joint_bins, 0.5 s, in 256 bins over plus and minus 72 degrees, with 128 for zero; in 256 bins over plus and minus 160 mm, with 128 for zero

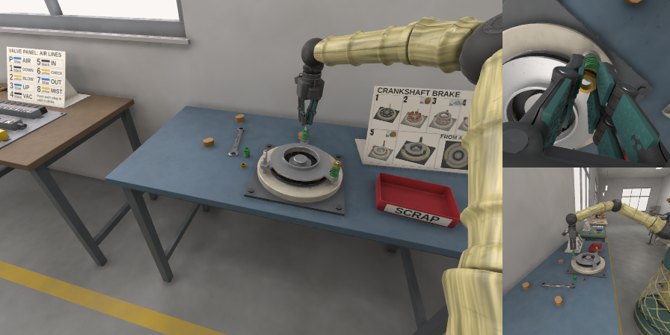R joints 125 39 37 70 -55 -75 -158, 891 -456 171, 0 -1 -100, -14 -99 1, 15. Torso joints 567. Base. Camera 132 -25 608, 75 -22 -62, -28 -96 0

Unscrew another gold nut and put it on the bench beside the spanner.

122 111 126 115 140 129 171 1 128 128 128 128
